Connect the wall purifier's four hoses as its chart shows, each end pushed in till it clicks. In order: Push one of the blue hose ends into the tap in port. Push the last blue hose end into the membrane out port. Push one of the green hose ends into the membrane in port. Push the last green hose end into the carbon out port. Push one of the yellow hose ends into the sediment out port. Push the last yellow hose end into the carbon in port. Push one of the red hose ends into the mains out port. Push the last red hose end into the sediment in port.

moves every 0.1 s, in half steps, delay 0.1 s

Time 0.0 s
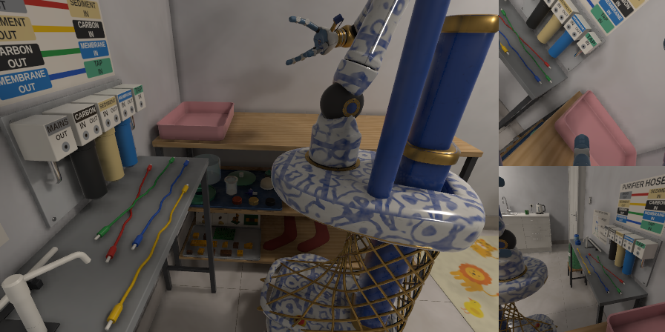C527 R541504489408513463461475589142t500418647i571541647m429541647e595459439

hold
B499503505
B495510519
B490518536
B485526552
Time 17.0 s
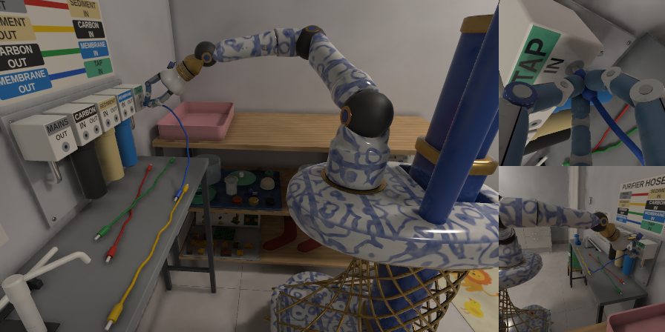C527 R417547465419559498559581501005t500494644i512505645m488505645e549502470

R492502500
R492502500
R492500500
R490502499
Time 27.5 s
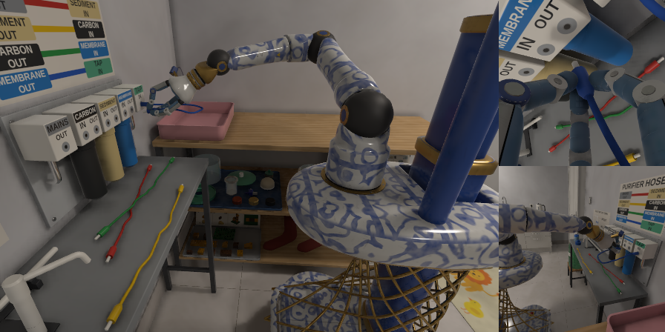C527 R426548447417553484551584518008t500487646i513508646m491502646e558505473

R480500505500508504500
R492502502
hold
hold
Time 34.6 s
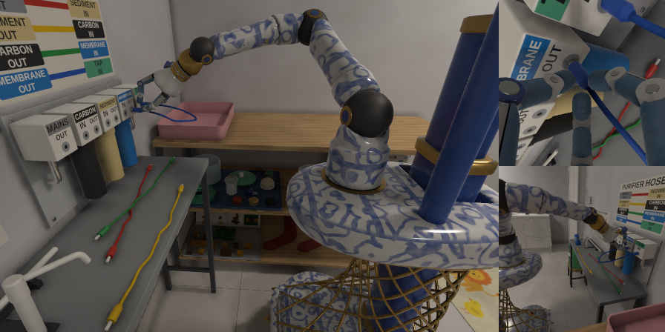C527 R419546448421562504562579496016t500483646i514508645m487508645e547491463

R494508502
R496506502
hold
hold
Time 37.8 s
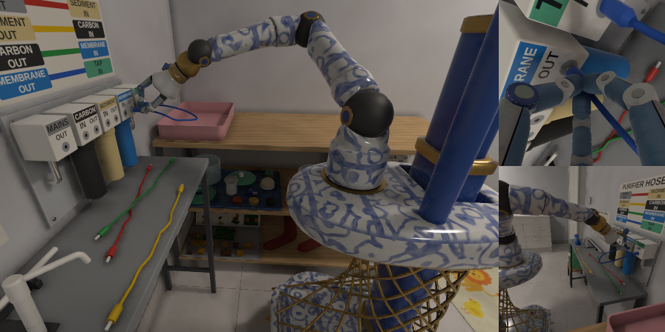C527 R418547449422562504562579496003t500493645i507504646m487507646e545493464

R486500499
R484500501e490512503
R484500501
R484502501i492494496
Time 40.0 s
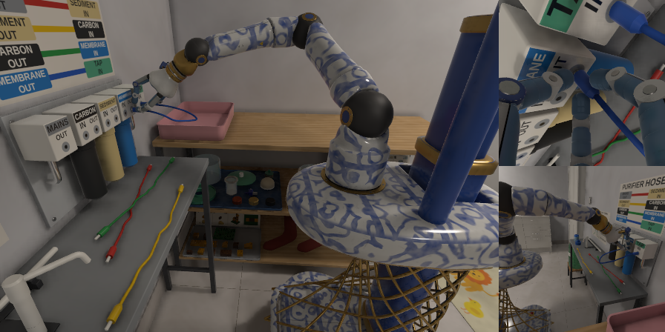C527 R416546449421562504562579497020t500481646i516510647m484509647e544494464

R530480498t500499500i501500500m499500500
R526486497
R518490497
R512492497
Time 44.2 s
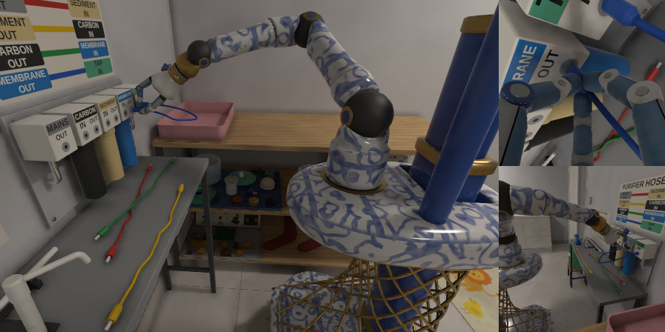C527 R418547448422562503562579498006t500491645i509505646m488508647e545493464

R498500502
hold
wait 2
R494498500
R492498498
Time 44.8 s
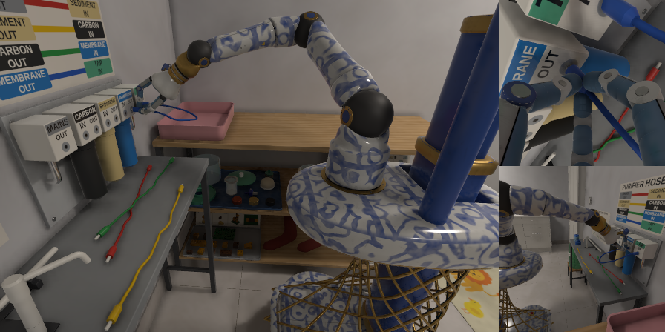C527 R418547449422562503562579498006t500491645i509505646m488508647e545493464

R490500497
R488500499
R488500501
R486500501
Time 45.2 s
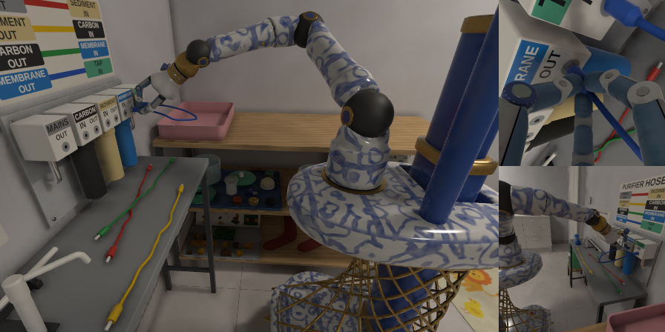C527 R417547448422562504562578498006t500492645i509506646m488509647e544493463

R484500501
R482502501
hold
R488500499
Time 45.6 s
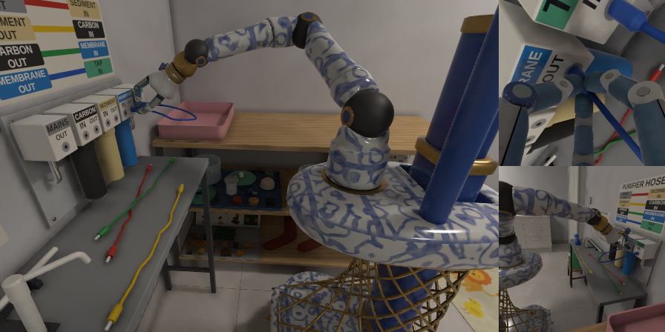C527 R416547448422562503562578498006t500493645i509506646m488510647e543494463

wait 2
R488502501
hold
Rt500502499i493495497m510491495
R494502500i492494496m511490494e500508504
R498502500t500503498i491494495m513490493
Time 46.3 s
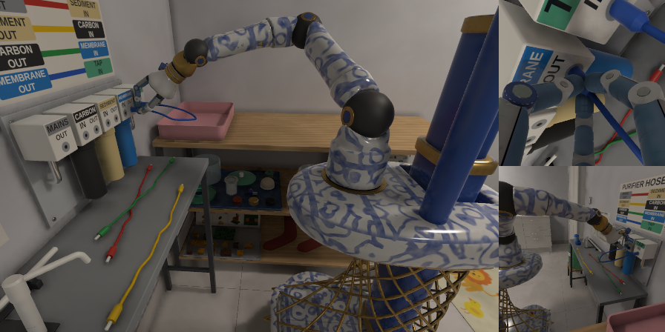C527 R416547448422562503562578498006t500493644i509506646m488510647e543494463

R500502500t500501499i494496497m510492495
R500502500
hold
Rt500502499
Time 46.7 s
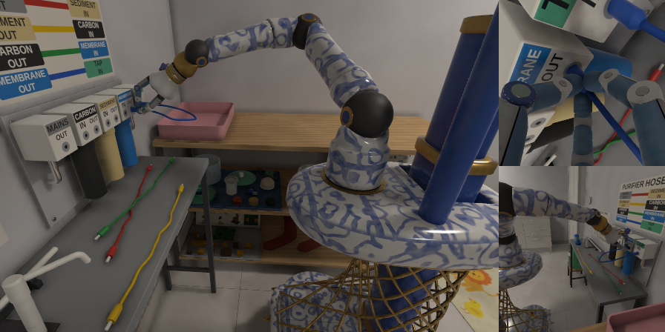C527 R416547448422562503562578498006t500492645i510504646m488508647e544494464

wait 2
R500500500t500501500i495498498m508495496
Rt500497500i499501499m504497497
R502500500t500493501i504504500m498500499
R504498500500502500500i503503501m499500500
R514490499500506500500t500490502i508506502m494503500
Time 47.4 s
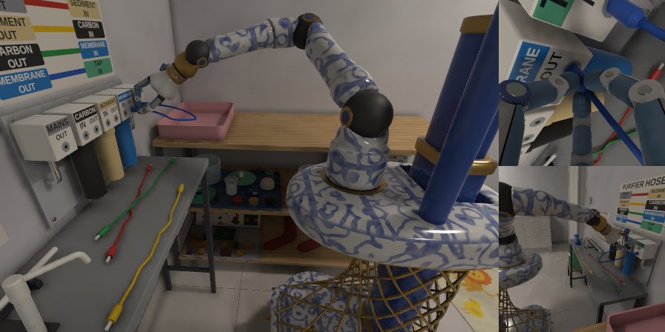C527 R417547448421562503562579498009t500489645i511505645m488507647e544494464

R524482491498510500500t500492501i508505501m493504500
R536474472498518500500i506504500m495503499
R543478452500526500500m497502500
R543494438500534500500e494448456
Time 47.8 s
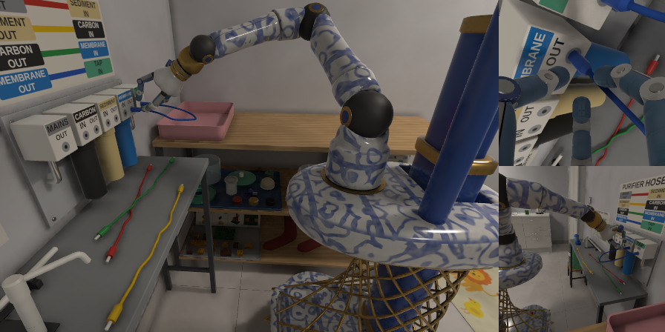C527 R422543445422562511561579491027t500478647i519511647m481510646e547488461

R538516434498540498500
R527542441498546498500
R519560451500548498500
R510570466500550500500
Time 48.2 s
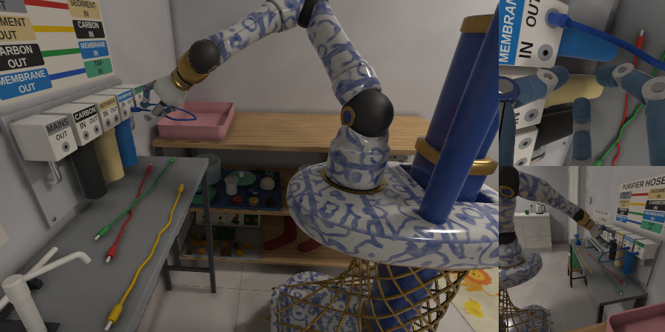C527 R430548433429562533556578473028t500478647i519511646m481511647e542480452

R503576482500550498500
R496576498500550498500
R493576512498550498500e409562473
R491572528498550498500
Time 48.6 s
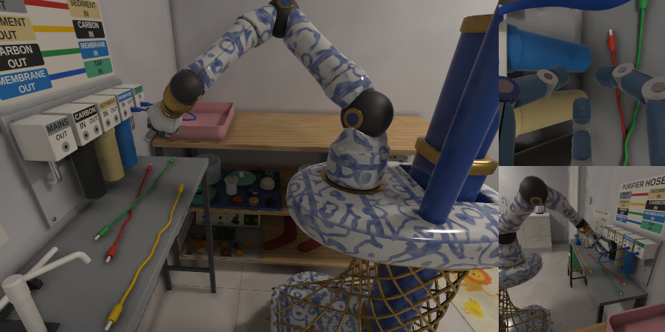C527 R431564431445563555543578455028t500478647i519511646m481511647e523486444

R488570541498552498500
R487568549500552498500
R487566555500550498500
R487568563498548500500
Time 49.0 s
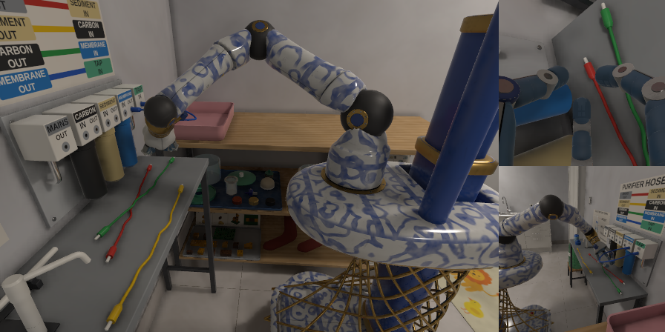C527 R429578441469564570525577441028t500478647i519511646m481511647e509499440

R484570567498548500500
R487562557500540500500
R490550542500528500500
R497530524500514500500
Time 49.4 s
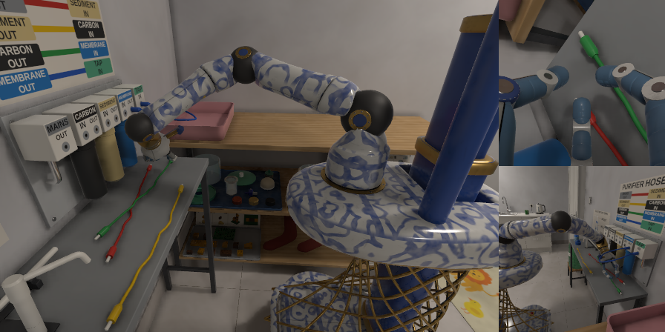C527 R427592453493565575506576435028t500478647i519511646m481511647e500515436

R499516510500504500500
hold
R498502500500500500500
hold
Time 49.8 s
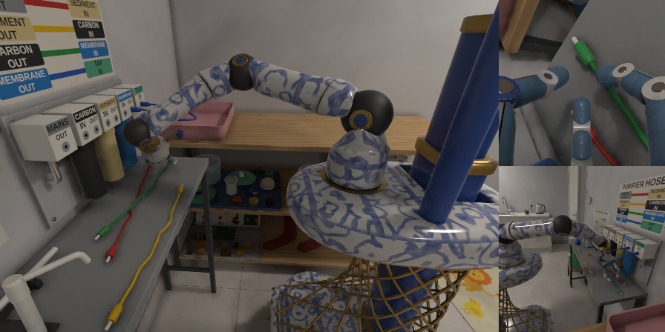C527 R427595455496565576503576435028t500478647i519511646m481511647e498519435

hold
R503506512
R507512524500502500500
R508520534e507516518
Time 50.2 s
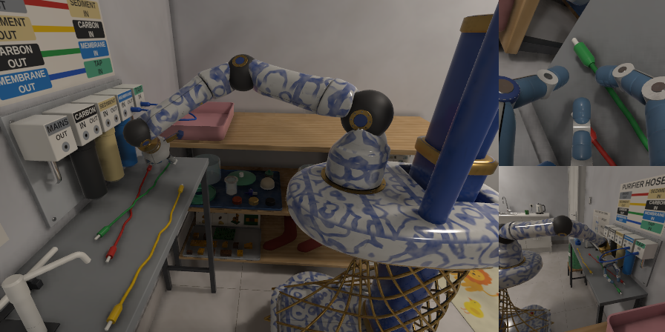C527 R427596457497565576503576435028t500478647i519511646m481511647e498520436

R506522536500504502500e507522520
R506524532e503518514
R505522524500502500500
R503520516
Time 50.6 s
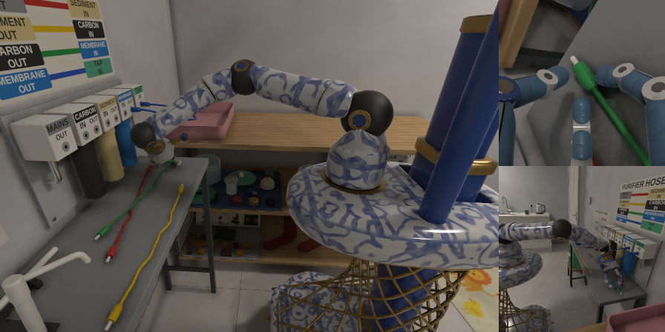C527 R428601464498565576501576435028t500478647i519511646m481511647e499523439

R501514510
hold
Rt500505500i497502502m504501501
Ri497502502
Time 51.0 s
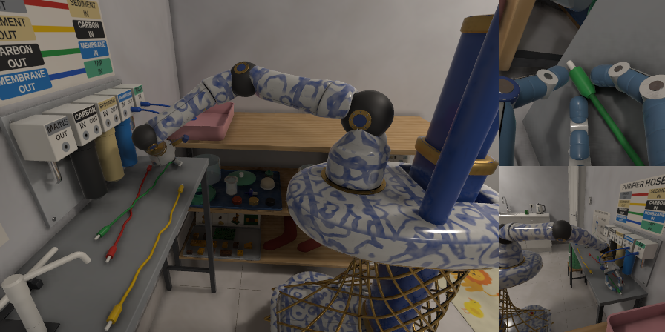C527 R429602465498565576501576435024t500478647i518507645m482507645e499524439

Rt500505500
Rt500505500i496501501m504501501
Rt500505500i496501501m504501501
Rt500505500i496501501m504501501
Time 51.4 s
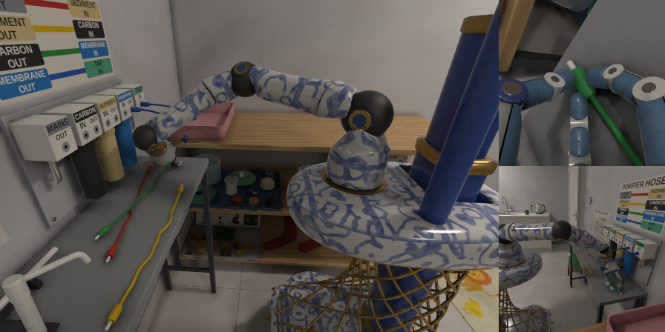C527 R429603465498565576501576435014t500485647i514505646m485505646e499525440

Rt500505500i500504501m500504501
Rt500505500m500504500
Rt500504497i493500497m508499497
Rt500508495i486495494m514495494
Rt500512493i481492490m519492490
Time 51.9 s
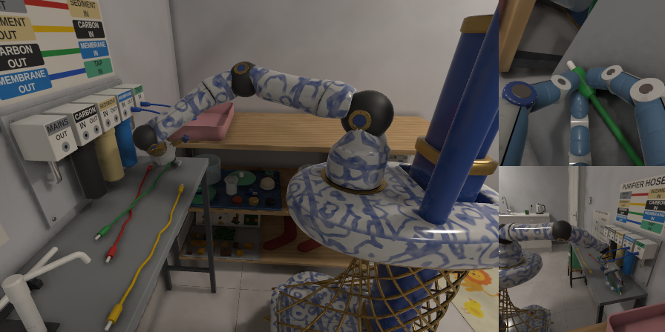C527 R429603465498565576501576435009t500489647i513504646m487505646e499525440

Ri483493490
R500498502t500511494
R500490502
R500482500
R500474498t500508496i482494490
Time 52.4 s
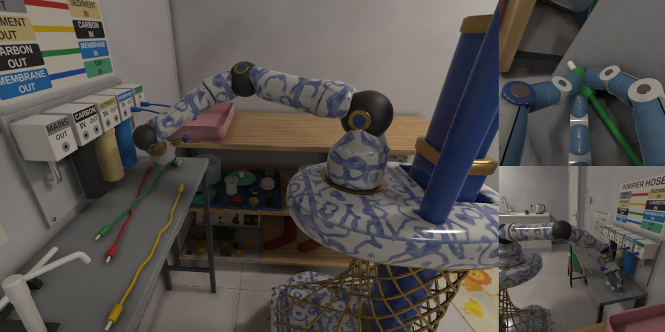C527 R429602465499565576501576435006t500492645i512503646m488504646e499524440

R500474496
R500478494
R500484494t500506497m518493490
R500492496
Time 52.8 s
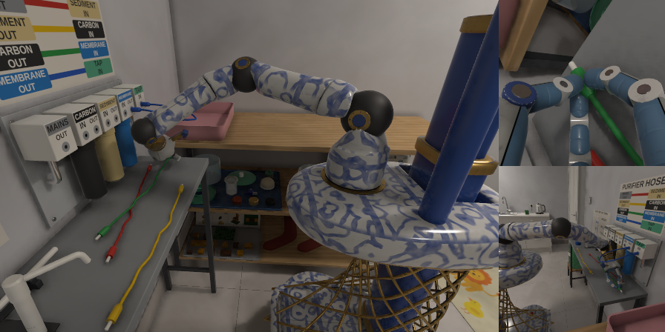C527 R429597465498566576501576434006t500493644i512504646m488504646e500521440

hold
Ri481494489m519494489
hold
R503496490500496500500
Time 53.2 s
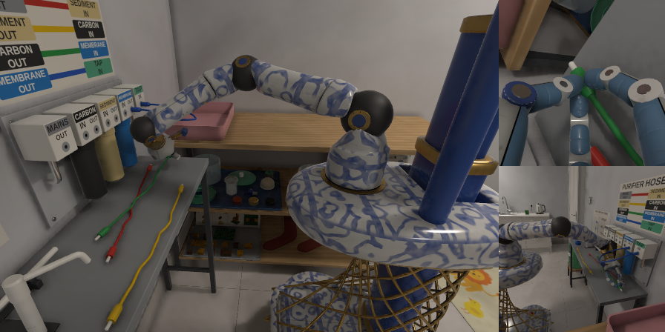C527 R429596464498566576501576435006t500493645i512504646m488504646e500520440

R507492472502488500500i481495490
R517482451504476498500
R524472431506464496500
R524464425506456496500e528442509
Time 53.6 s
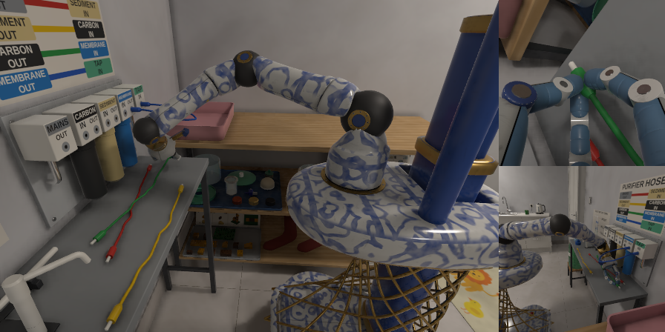C527 R430595459492564576507577436006t500493644i512504646m488504646e501516440

R520456433508454496500
R511450442508454494500
R503446448508452494500
R494444456506452494500
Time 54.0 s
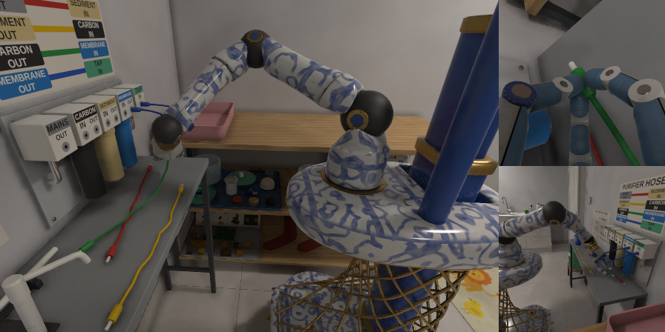C527 R433585445468560573529580447006t500493644i512504646m488504646e507503441

R488444461506454496500t500505498i480495489m520495489
R484442461506452496500e544452510
R482442463506452496500
R482442469506452496500
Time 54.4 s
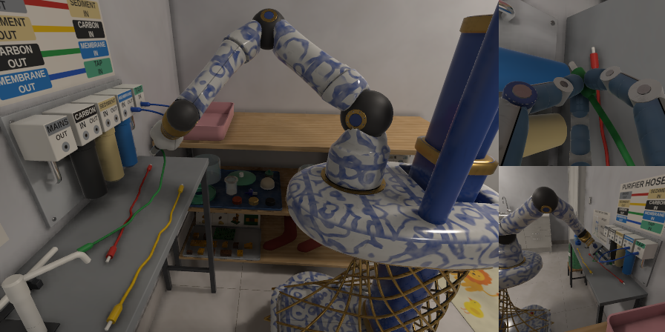C527 R430574435446558561547581464006t500493645i512504646m488505646e515492442

R481442471506452496500
R481438473506452494500
R479430477504450494500e562460509
R484432491504454496500
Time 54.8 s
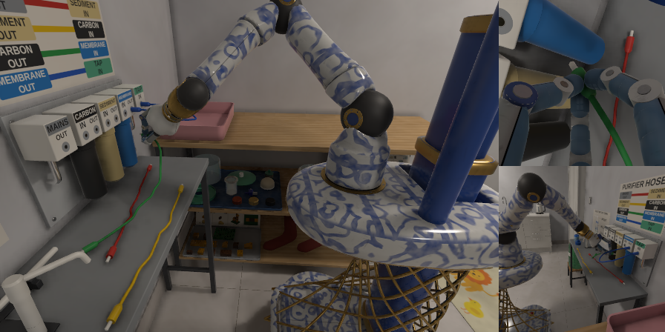C527 R426561428430557542558581487006t500493645i512505646m488505646e526482443

R495440512504460496500
R504452532502464496500
R509464555502464496500
R505478558502470498500t500503498i480496489m520496489
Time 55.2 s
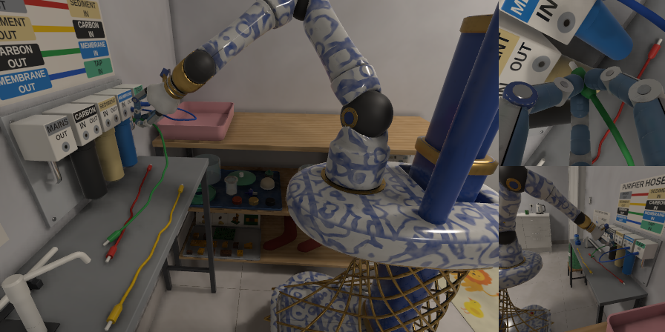C527 R424549429422559522561579507006t500493645i512505646m488505646e539475444

R496492544502480500500e523502515
R489500523500488500500m521496488e503508512
R489502511500494500500e496506506
R492500504t500503499e496504502
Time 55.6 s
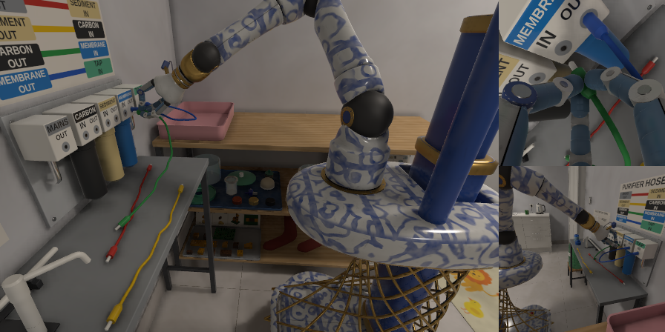C527 R424547437420559510560578518006t500493644i512505646m488505646e546474446

Re498502502
Rt500502499i479495488
hold
hold
